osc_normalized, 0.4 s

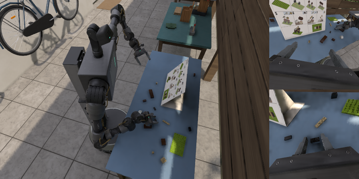R 465 -184 31, 74 25 -63, 32 -95 0, 46. L 369 348 200, 55 -65 -53, -77 -64 0, 110. Base. Camera 317 -767 1170, -3 62 -79, 100 4 0

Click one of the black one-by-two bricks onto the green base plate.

[0.005, 0.000, -0.038, 0.000, 0.000, 0.000, 0.17, 0.000, 0.000, 0.000, 0.000, 0.000, 0.000, -1.00, 0.000, 0.000, 0.000]
